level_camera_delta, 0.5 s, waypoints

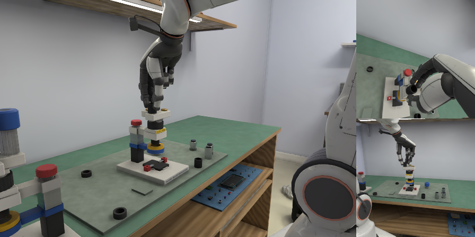R -74 111 753, -1 100 1, -43 -1 90, 30, tips 21 41 177, 33 93 178, 9 92 178, -14 58 88, -31 56 80. Base. Camera 359, 0 21 98, 100 -1 0

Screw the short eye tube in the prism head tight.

R500500502502439501501t500500500i501501501m500500500r500499505l501500504 B500500500
